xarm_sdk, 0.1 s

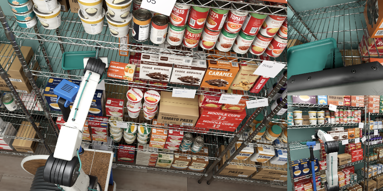R 232 508 1425, -18 80 -57, 98 21 0, 2. Camera 496 -381 2378, 0 59 -81, 99 9 7
arm.set_servo_cartesian([231.8, 508.3, 1425.3, -179.6, -55.2, 102.1])
arm.set_gripper_position(13)

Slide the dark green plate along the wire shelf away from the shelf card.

arm.set_servo_cartesian([232.0, 508.3, 1422.1, -179.7, -55.2, 102.1])
arm.set_gripper_position(229)
